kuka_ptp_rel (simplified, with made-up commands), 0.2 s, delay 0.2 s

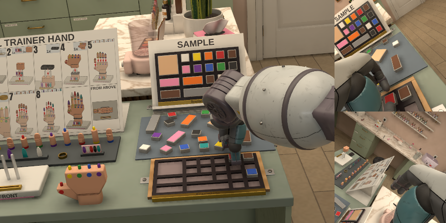R joints 119 54 -54 113 -103 105 -129, 647 -250 466, 0 0 -100, 100 0 0, 119, tips 21 -14 152, 30 130 154, 6 130 155. L joints 98 57 -92 111 102 -49 -45, 596 141 -22, 0 -1 -100, -3 100 -1, 14, tips 24 -34 133, 26 -82 135, 9 -54 91. Torso joints 472. Camera 718 1156 628, 2 -89 -45, -100 2 -10

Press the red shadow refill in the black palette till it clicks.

R: PTP_REL {A1 -0.03, A2 0.03, A3 0.00, A4 -0.05, A5 -0.01, A6 -0.05, A7 -0.06}
L: PTP_REL {A1 -2.17, A2 -0.32, A3 1.28, A4 -0.62, A5 2.52, A6 2.16, A7 -2.82}
L: GRIP(14.2)
